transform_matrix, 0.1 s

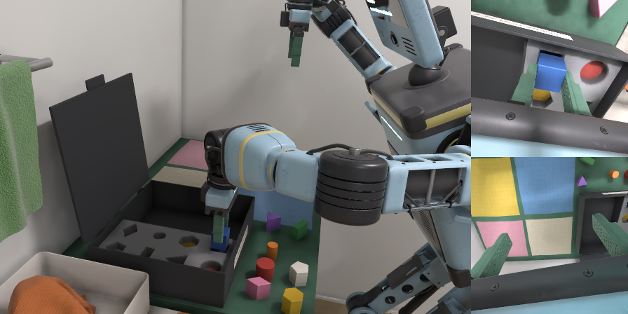R 405 -149 443, 0 0 -100, 0 100 0, 110. L 554 183 106, 0 1 -100, 17 99 1, 33. Base. Camera 509 960 629, 3 -92 -40, -100 -6 6
right matrix: -1.000 0.001 0.001 0.405 0.001 1.000 0.001 -0.149 -0.001 0.001 -1.000 0.443; gripper: 0.110
left matrix: -0.986 0.165 0.004 0.554 0.165 0.986 0.005 0.183 -0.003 0.006 -1.000 0.106; gripper: 0.033
base: 0.000 0.000 0.000

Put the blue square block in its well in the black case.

right matrix: -1.000 0.001 0.001 0.406 0.001 1.000 0.001 -0.149 -0.001 0.001 -1.000 0.443
left matrix: -0.986 0.165 0.004 0.553 0.165 0.986 0.005 0.183 -0.004 0.006 -1.000 0.105; gripper: 0.022
